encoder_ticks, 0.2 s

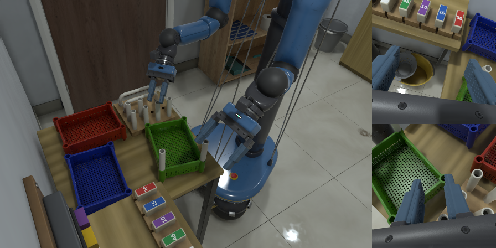R joints -26 -2 104 23 -57 151, 501 65 903, 49 59 -64, 77 -64 0, 31. L joints 35 -4 127 18 -76 161, 491 427 1016, 75 17 -64, 22 -98 0, 94. Torso joints 716. Base. Camera 790 786 1582, -35 -60 -72, -89 45 6
1757,2029,3227,2306,1404,3764,31,2450,2006,3493,2248,1182,3877,94,716,0,0,2048

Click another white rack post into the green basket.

1811,2006,3238,2288,1424,3787,31,2450,2006,3492,2247,1183,3877,94,716,0,0,2048
